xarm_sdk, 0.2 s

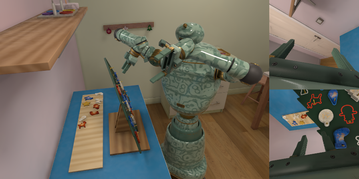R 364 -322 373, 32 -47 -83, 72 69 -11, 42. L 629 76 562, 97 -17 -16, -20 -29 -94, 110. Base. Camera 1218 430 862, -68 -54 -49, -60 80 -4
right.set_servo_cartesian([363.9, -321.8, 372.8, -172.2, 33.5, 138.3])
right.set_gripper_position(323)
left.set_servo_cartesian([629.0, 75.9, 562.0, -99.6, -18.3, -96.8])
left.set_gripper_position(847)
base.move(0.0, 0.0, 0.0)

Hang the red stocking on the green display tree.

right.set_servo_cartesian([369.4, -372.2, 377.8, -171.9, 29.0, 138.4])
left.set_servo_cartesian([629.0, 76.5, 562.0, -99.6, -18.3, -96.7])
left.set_gripper_position(850)
